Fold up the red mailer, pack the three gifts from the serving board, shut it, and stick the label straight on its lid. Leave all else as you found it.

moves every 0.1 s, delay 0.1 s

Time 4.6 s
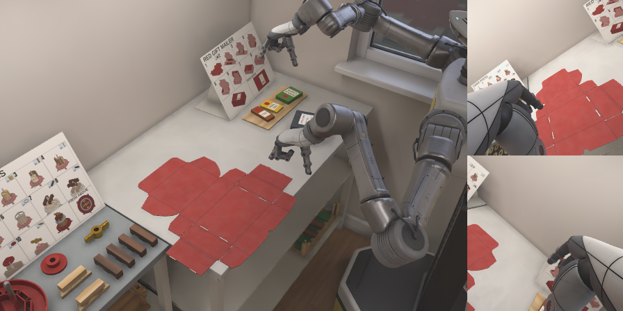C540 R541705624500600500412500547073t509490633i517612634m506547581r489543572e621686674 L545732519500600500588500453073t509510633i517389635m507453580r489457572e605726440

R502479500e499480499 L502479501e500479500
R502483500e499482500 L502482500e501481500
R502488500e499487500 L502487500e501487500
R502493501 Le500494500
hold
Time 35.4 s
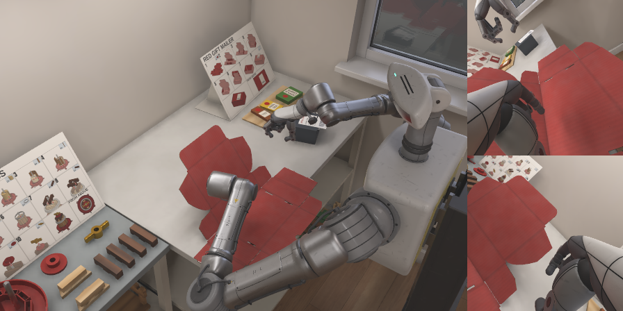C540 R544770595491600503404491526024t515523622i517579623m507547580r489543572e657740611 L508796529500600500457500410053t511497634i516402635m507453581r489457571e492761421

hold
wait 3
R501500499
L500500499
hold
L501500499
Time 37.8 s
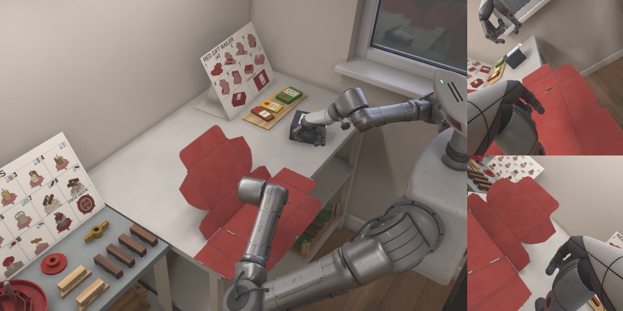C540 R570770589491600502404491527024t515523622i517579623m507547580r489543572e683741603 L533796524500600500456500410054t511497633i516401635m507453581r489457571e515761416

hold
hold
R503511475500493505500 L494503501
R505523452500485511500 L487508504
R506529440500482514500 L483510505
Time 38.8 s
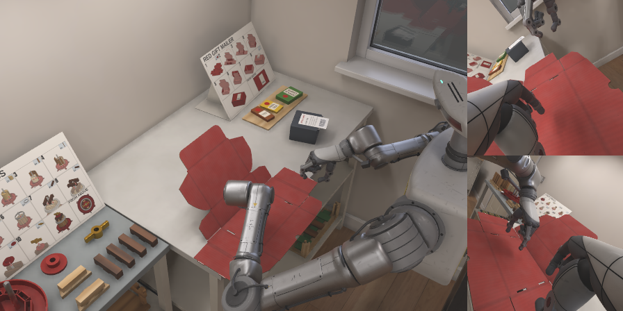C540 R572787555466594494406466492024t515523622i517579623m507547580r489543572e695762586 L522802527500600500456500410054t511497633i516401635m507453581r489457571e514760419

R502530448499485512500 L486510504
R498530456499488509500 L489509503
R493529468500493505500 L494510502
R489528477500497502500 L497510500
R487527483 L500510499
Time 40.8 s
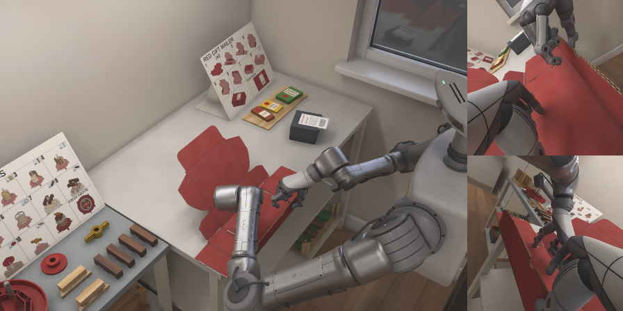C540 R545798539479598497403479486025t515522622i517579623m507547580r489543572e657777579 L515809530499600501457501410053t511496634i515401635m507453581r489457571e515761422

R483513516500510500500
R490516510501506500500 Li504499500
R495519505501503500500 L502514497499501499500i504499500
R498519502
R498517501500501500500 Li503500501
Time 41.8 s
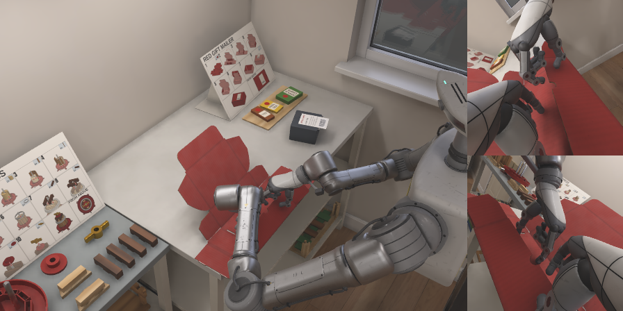C540 R539805545479598501402479500020t516527619i517579623m507547580r489543572e654781574 L515809530499600501457501410054t511497634i516400635m507453581r489457571e515761423

Rt499495506 Li503502501
R499509500t499494506
R501497498499498500500t498493506e502496506
R505485495499495500500t498492506e502490513
R514482488500490501500e508488515
R523485480500487502500e516489514
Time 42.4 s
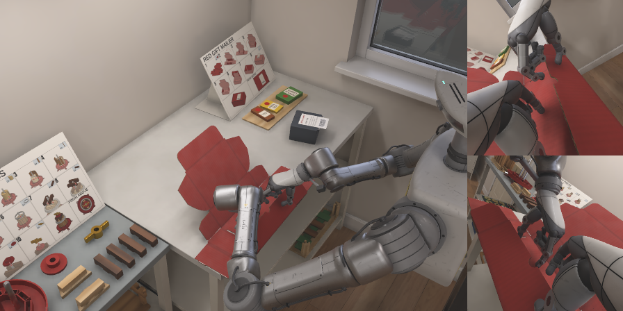C540 R541800543480598499402480493027t514519626i517579623m507547580r489543572e655778578 L515809530500600501457501409054t511497634i517400636m507453581r489457571e515761422

R528494476499486502500t500499500e522493509 Li502503500
R527502476499488502500t500501499e524498503 Lt500499500
R518503483499493502500t501503497
Rt501504497 Li502503501
hold
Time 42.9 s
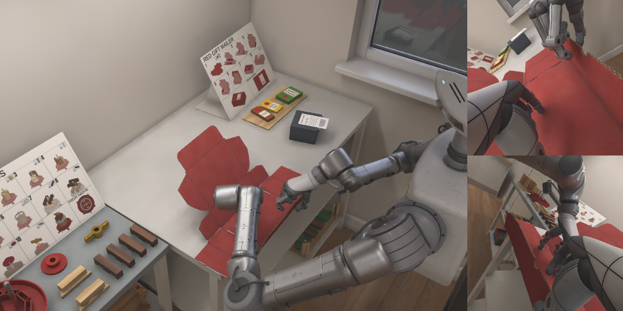C540 R552799534477597495405476478026t515520624i517579623m507547580r489543572e663777580 L515809530499600501457501410054t511497634i517401635m507453581r489457571e515761422

hold
Li502504501
hold
R500501501
hold
Lt500498501
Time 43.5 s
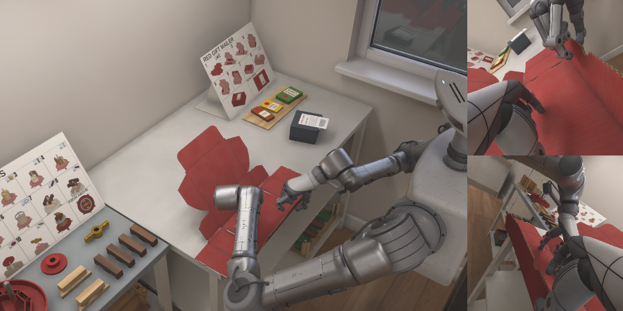C540 R552799534477597495405476478024t515522623i517579623m507547580r489543572e663777580 L515809530500600501457501410054t511497634i516401635m507453581r489457571e515761422

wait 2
Li502504501
R495500505500501499500 Lt500497500
R487499514500503499500
R481497520500505498500
R479497522501506498500
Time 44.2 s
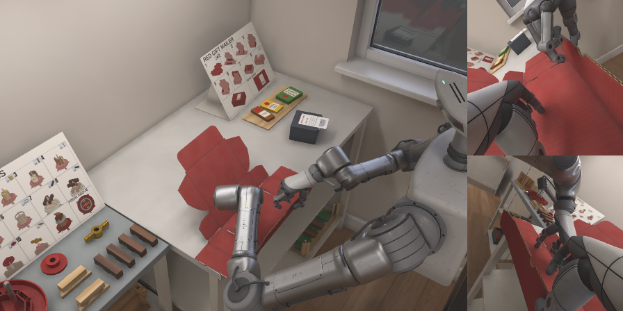C540 R547799539478598496404478482024t515522623i517579623m507547580r489543572e660775581 L515809530500600501457501410054t511497634i516401635m507453581r489457571e515761422

R478501522501507499500t500501499 Li501505501
R478508520500510500500
R483513515500510500500
R491516508501506500500
R496517503501503500500t500502500
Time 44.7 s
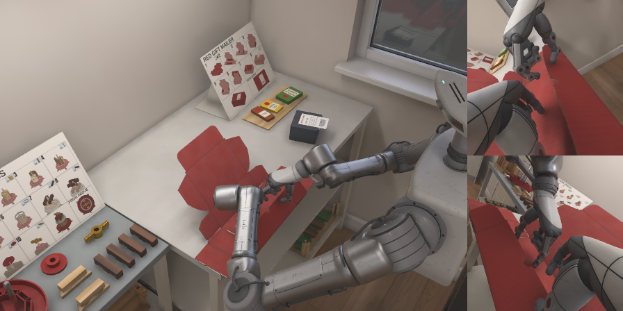C540 R538802547479598499402479495025t515522621i517579623m507547580r489543572e654778578 L515809530500600501457501410054t511497634i516401636m507453581r489457571e515761422

R498519502
R498519501 Li502506501
Rt500501503
Rt500500504
Lt501496501
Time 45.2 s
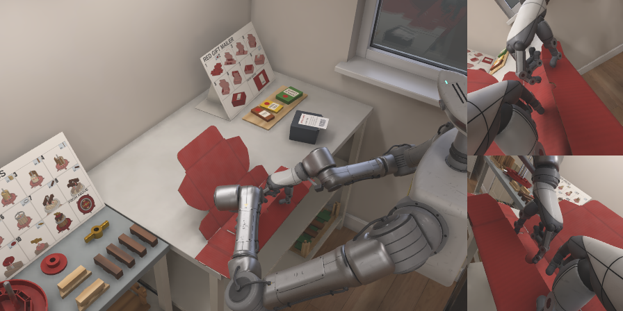C540 R539804548480598500402480497022t516524619i517579623m507547580r489543572e654779577 L515809530499600502457501410054t511497634i516401636m507453581r489457571e515761423

Rt499499505 Li503506500
hold
Rt499498506
hold
Rt499497507
hold
Rt499496507
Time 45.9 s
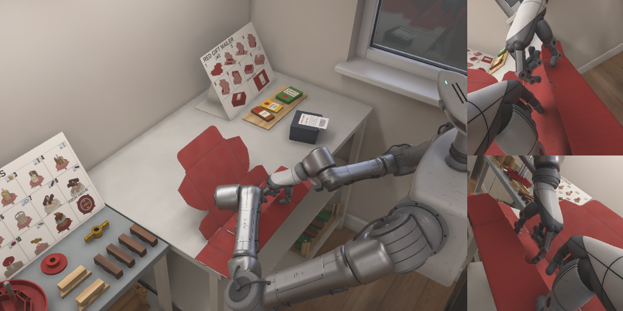C540 R539804548480598500402480497022t516524620i517579623m507547580r489543572e654778577 L515809530499600501457500410054t511497634i516401635m507453581r489457571e515761423

Li503507501
Li503507502
hold
Lt501495500
hold
R499509499499499501500t499496506
R501495497499497501500 Li504508501
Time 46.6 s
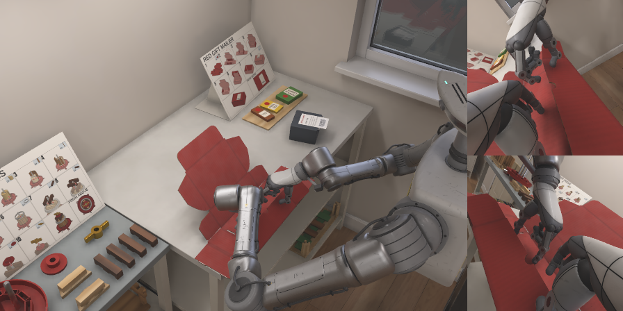C540 R539804548480598501402480496022t516524620i517579623m507547580r489543572e653778577 L515809530499600502457501410054t511497634i516401636m507453581r489457571e515761423

R508487492499493501500t499495505
R518485484499488502500
R527491477499485502500 Li503508501
R530499474499486503500t500500499
R524503479499490503500 Li502508501
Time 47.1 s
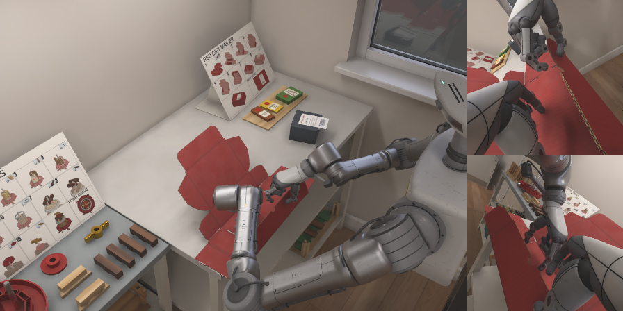C540 R545798542479598497404479483027t514520626i517579623m507547580r489543572e658775582 L515809531500600501457501410054t511497633i517401636m507453581r489457571e515761422

R513502489t501502497
Rt501502497
Lt501495501i502508501
Rt500501499 Li501509501
hold
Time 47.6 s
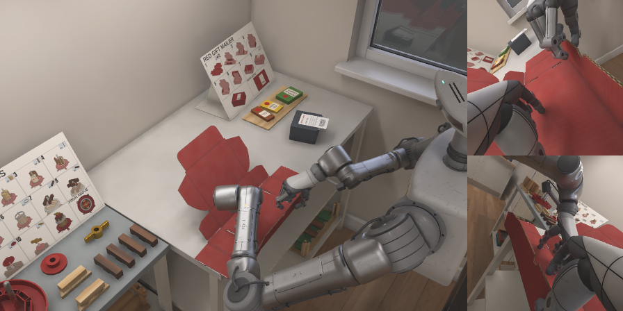C540 R551799537477597494406476475024t515522623i517579623m507547580r489543572e664775582 L515809531500600502457501410054t511497634i517401636m507453581r489457571e515761422

R493500505500502499500
R482498515500507498500
R474500521500511498500
R473504522501513498500e478504495 Lt501494501
R478510518501511499500e484506492
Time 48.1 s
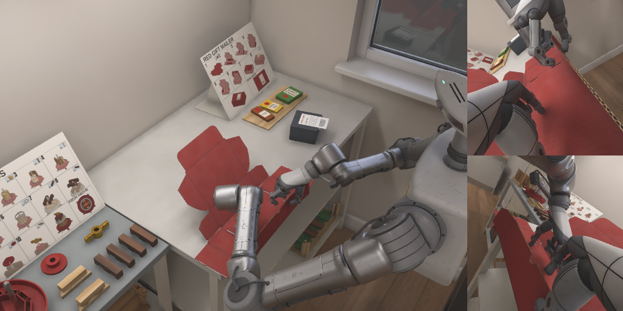C540 R544799543479598496403479485025t515522622i517579623m507547580r489543572e656776581 L515809531500600502457501410054t511497634i516401636m507453581r489457571e515761422

R485514513501508500500 Li501508500
R492518507500505500500t500502500
R496520504500503500500t500502500
R497519502
Li502509501
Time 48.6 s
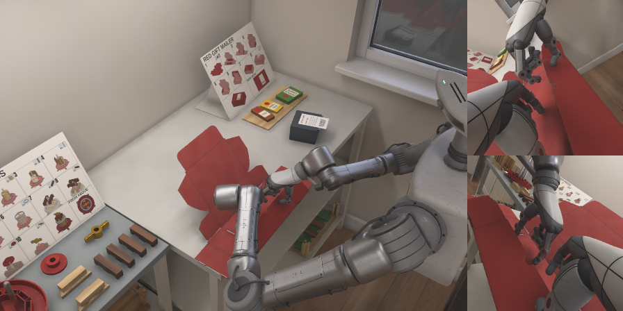C540 R539804548480598499402480496024t515522620i517579623m507547580r489543572e654778578 L515809531499600501456501410054t511497634i516401635m507453581r489457571e515761423

hold
R497515501t500501504
hold
Rt500501505 Li503509502
Rt500500505 Lt501494500
Rt500500506
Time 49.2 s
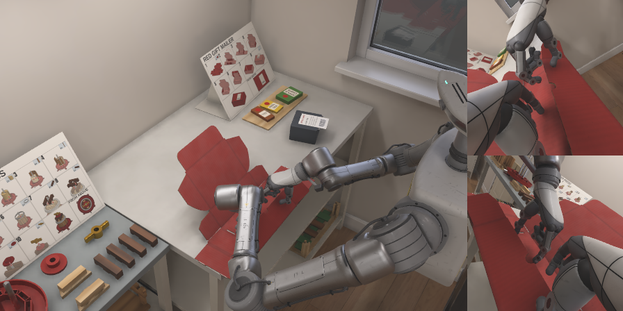C540 R539804548480598500402480496023t515523619i517579623m507547580r489543572e654778577 L515809531499600501457501410054t511497634i515401635m507453581r489457571e515761423

R497515501499500501500 Lt501494500
Rt499500507 Li503509501
R497516501
hold
hold
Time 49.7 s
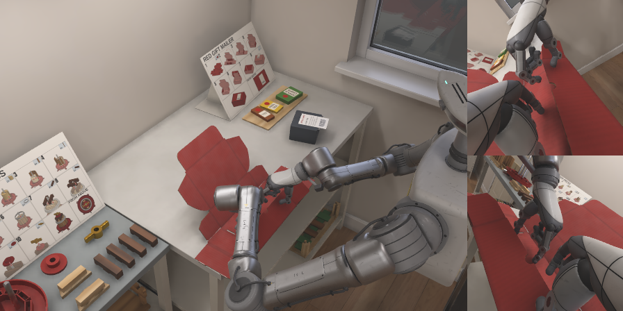C540 R539804548480598500402480497023t515524621i517579623m507547580r489543572e654778577 L515809530499600502457501410054t511497634i516401636m507453581r489457571e515761423

Lt501494501i504510501
Rt499499506
hold
R498507499499498501500
R501493497499496501500
R508486491499492502500 Li502506501
R519486483499488502500 Li501506500
R527492477499486502500t500499500
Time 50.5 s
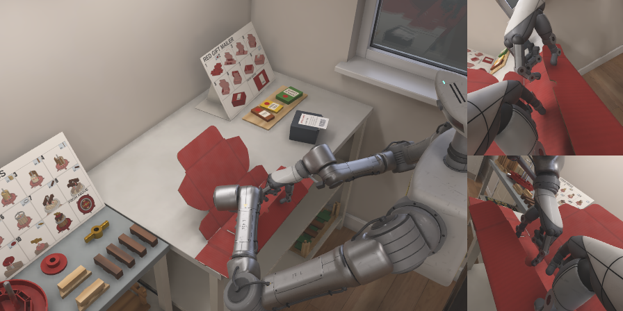C540 R540800546480598499402480492024t515523626i517579623m507547580r489543572e654776580 L515809530500600502457501410052t511497634i518404636m507453581r489457571e515761422

R530500474499487503500t500499499 Li500505500
R523503480499490503500t500500497
R511502490t500501497 Li500504501
Rt500501497 Li500504501
Li499503501
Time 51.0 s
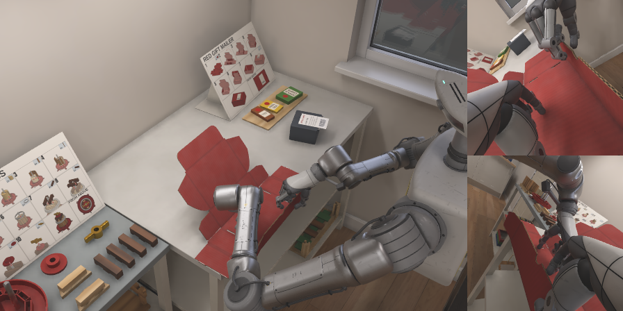C540 R551799537477597494406476475024t515523623i517579623m507547580r489543572e664774582 L515809530500600501457501410052t511497634i518404635m507453581r489457571e515761422

hold
hold
R508500514499503503500 L500502499498499500500i499502500
R520500537499508507500 L500482501498497500500
R531501551499509508500 L504460501
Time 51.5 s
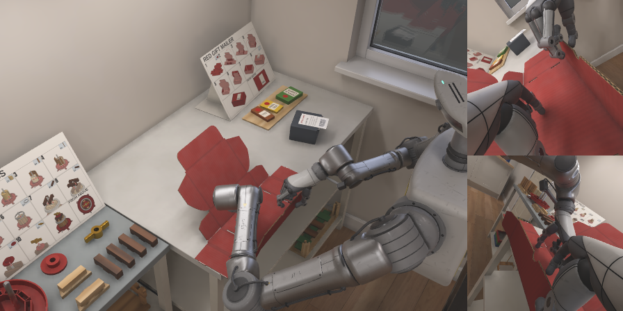C540 R553799541474596494406474478024t515523622i517579623m507547580r489543572e666774583 L515808530500600500457500410048t511493634i517404636m507453581r489457571e515761422

R536502552499507507500 L511444496500498501500t500503500i500498500
R531502541499504504500 L515451490499493499500t499505500i500497500
R521503528 L515467487498484497500t499505499
R510502515 L514485486497475495500
L514496486497469493500i500499500
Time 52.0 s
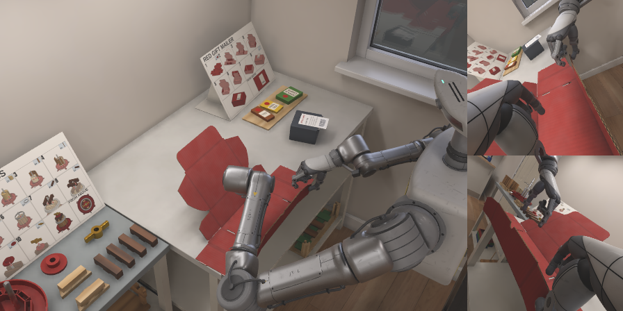C540 R566800563466594495407466486024t515523622i517579623m507547580r489543572e692764586 L521787526503600498478499402052t511496634i516402636m507453581r489457571e512756418

L514501486496467493500
L515503486496466493500e520527495
L515503486496465493500
L515503486496465493500
L512508487496469494500
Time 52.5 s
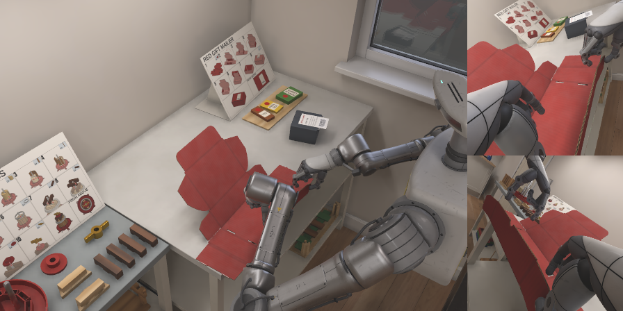C540 R566800563466594495407466486024t515523622i517579623m507547580r489543572e692764586 L529787520518598499538492408053t511497634i516402636m507453581r489457571e522769415

L510518489496476495500
L505530494497485497500
R500500499 L499540499
L496541502
R499500500 L495536503
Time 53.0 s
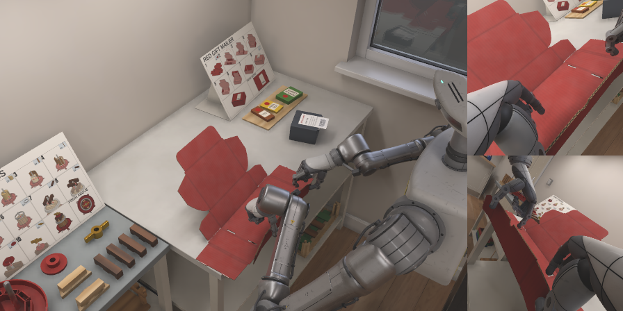C540 R566800563466594495407466486024t515523622i517579623m507547580r489543572e692764586 L531801518524597500559486420053t511497634i516402636m507453581r489457571e530777414

R494500503501498500500 L496526502
R488499506500495500500 L498516501
R480499508500490500500 L500514498
R472500509500486499500 Li500496499
R468500505501483497500 Li500495499
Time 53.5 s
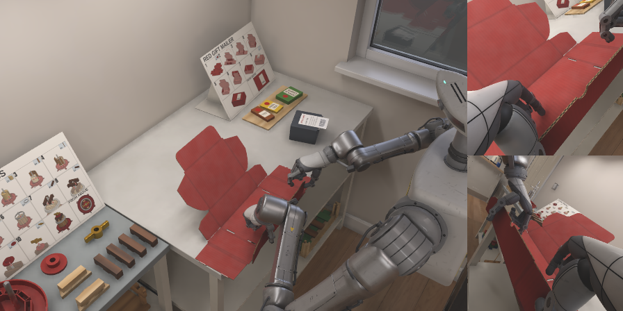C540 R560800565467594492409466477024t515523622i517579623m507547580r489543572e687759592 L529808519521598503559490420052t511497634i517405636m507453581r489457571e533780412

R468499499502481495500 Li499494499
R470499491502481494500 Li499493500
R472500484503481493500 Li499491500
R476501478503482491500 Li499490500
R479502474503485489500 Li499490500
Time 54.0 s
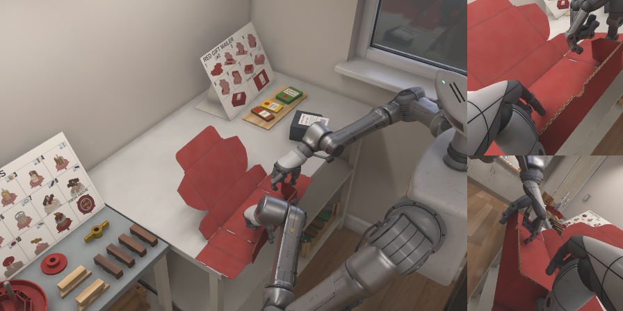C540 R545801560482598487420478444024t515522622i517579623m507547580r489543572e653736607 L529808519521598504559491420052t511497634i517406635m507453581r489457571e534780411

R484504471501497485500 Li499489500
R488505469499514482500t500501500 Li499488499
R495506471498525481500 Li499487499
R502505472497528481500
R505503480497521486500 Li498486498
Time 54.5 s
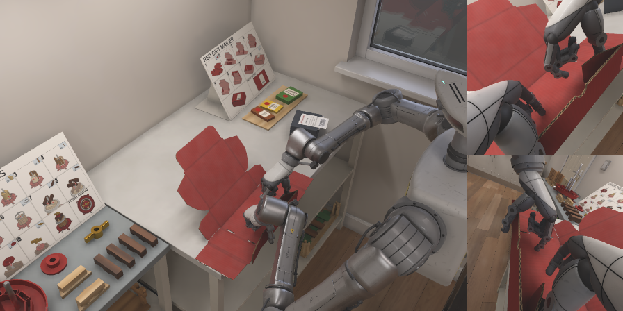C540 R541804547507599486409501459024t515522622i517579623m507547580r489543572e639739603 L529808519521598504559491419052t511497634i517405636m507453581r489457571e534780411

R503501490t500501500 L500512499i498486498
R499499503501496503500t500501500 Li499487498
R495497515503484512500e506486508 Lt500498501i499488498
R496495526503477518500
R503494532502476521500 Li499487498
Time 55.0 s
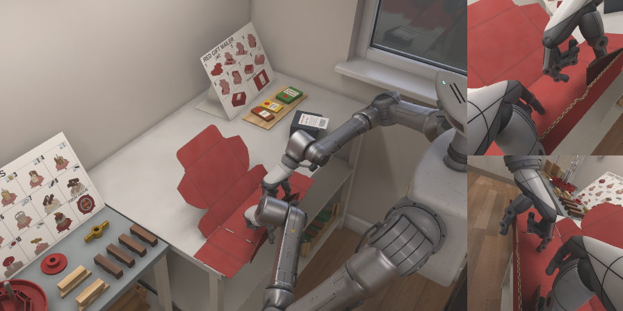C540 R541803548503599487412497453023t515524622i517579623m507547580r489543572e639738604 L529808519521598504559491419054t511497634i516402636m507453581r489457571e534780411

R513494535501487521500t500499500
R520494535499503518500
R524491533496515509500 Lt500499500i499486497
R524485531493522499500
R520479529492526491500 Li499486497
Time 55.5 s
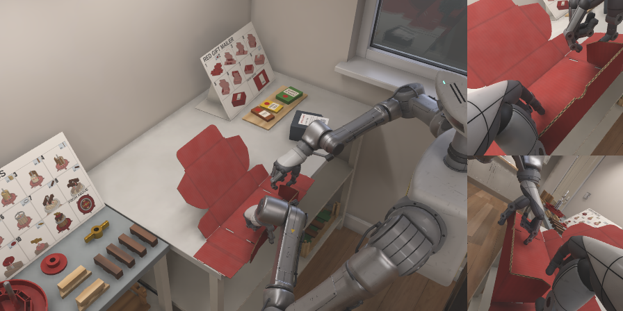C540 R549798566480597485412476459024t515523622i517579623m507547580r489543572e662736607 L530808519521598504559491420052t511496634i516402635m507453581r489457571e534780411

R518475528491527486500
R517473528490527483500 Li499486498
R518473528490527483500 Li499485498
R513479521492520487500
R506489510496510493500 Li500485497
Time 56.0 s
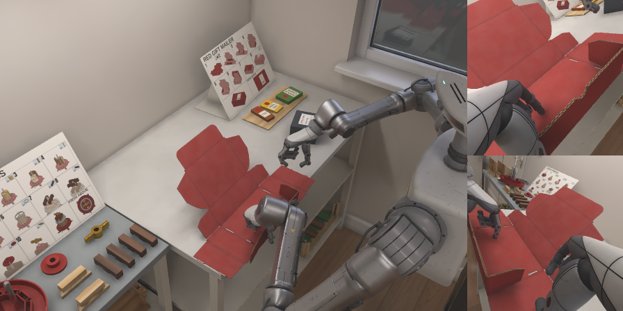C540 R559785579497597475400498504024t515523622i517579623m507547580r489543572e672728609 L530808519521598504559491419052t511496634i516403636m507453581r489457571e534780411

Lt500501500
Li500484497
Li500484497
hold
R495503504498502499500
R481515521490511495500 Lt500500499i500484497
